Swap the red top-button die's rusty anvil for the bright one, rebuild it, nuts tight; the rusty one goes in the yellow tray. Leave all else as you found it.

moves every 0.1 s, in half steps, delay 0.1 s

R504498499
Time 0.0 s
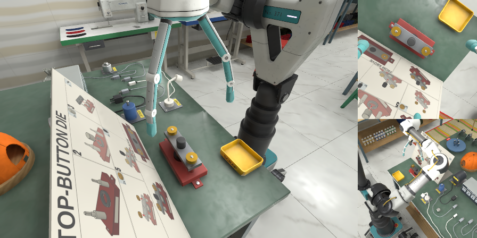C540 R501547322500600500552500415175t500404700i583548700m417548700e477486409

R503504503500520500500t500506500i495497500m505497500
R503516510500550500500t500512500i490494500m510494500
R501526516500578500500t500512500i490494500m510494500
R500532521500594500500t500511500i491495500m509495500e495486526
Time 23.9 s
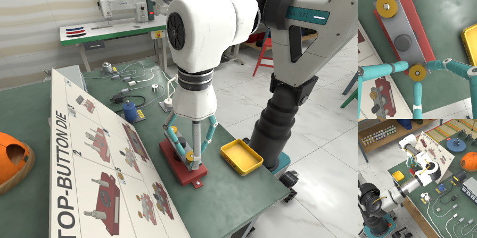C540 R507587319500600500584500446037t500475699i521512699m479512700e487502408

R502496499499656498500e510472497
R502498499499658498500
R502498499500658500500e512466499
R504498501500658500500
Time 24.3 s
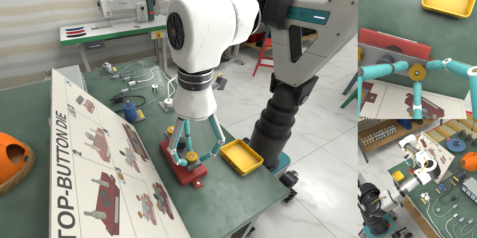C540 R507587318500600500511500401037t500475699i521512699m479512700e489497407

R502498499500656500500e513466494
R504498499500656500500
R502500499500656500500e518466491
R502498499500658500500
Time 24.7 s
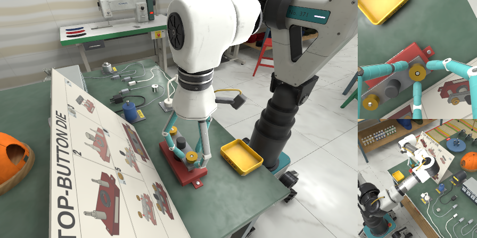C540 R507587318500600500429500429037t500475699i521512699m479512700e491492406

R502498501500658500500t500502500i498499500m503498500e520462496
R502500499500656500500t500504500i496498500m505497500
R502500499500648500500t500504500e524462491
R502500499500604500500t500504501i496498501m504498500
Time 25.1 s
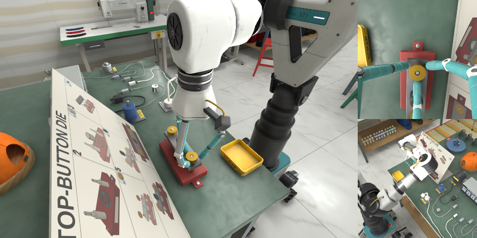C540 R507587319500600500401500512032t500477699i520511699m481511700e495485405

Rt500501500i499499500m503498499
R504498499500520500500t500507498i490494497m511493496
R504498499500500500500t500512495i484491493m517489493
R504498499500454500500
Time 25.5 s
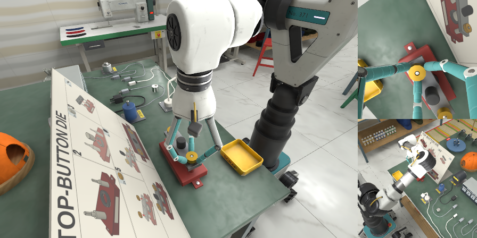C540 R507587319500600500416500554025t500481699i517509699m484510699e497482404

R504496499500404500500e481528508
R504496501500364500500
R504496501498348501500t500511497i485490494m518489493
R504496501498344501500t500510497i486491495m517491494e474544510
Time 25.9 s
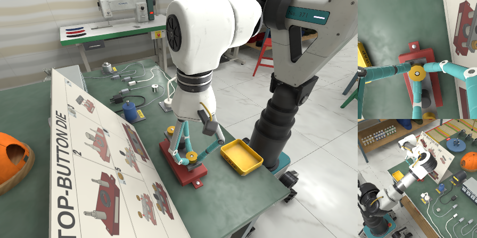C540 R507587319500600500401500516024t500482698i515510699m484509699e495485405

R504496501500344500500t500512496i484489493m519489492
R504496499501344502500t500514495i482488492m521487491e483536505
R502498499500344500500t500516495i479486491m524486490
R502496499500344500500e485536505
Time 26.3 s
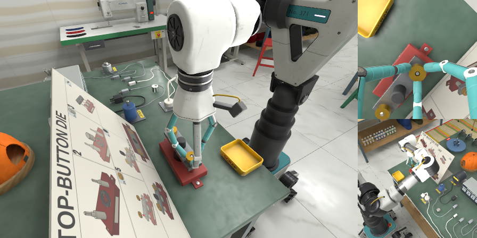C540 R507587319500600500425500433024t500482698i515510699m484509699e491492406

R502496499500342500500
R504496499501342502500e490530501
R504496499500342500500
R502496499500344500500e490528503
